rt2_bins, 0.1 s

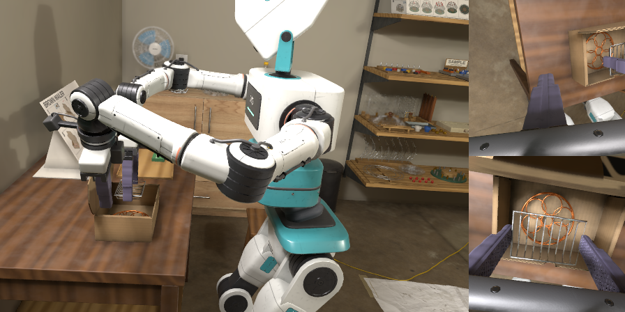R 470 42 114, 0 0 -100, -4 -100 0, 102. L 501 274 187, -2 -34 -94, -5 -94 34, 0. Base. Camera 371 1118 604, -16 -93 -33, -99 14 9

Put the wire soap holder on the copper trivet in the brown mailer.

0 129 128 118 128 128 128 72 128 128 128 128 128 128 255 128 128 128
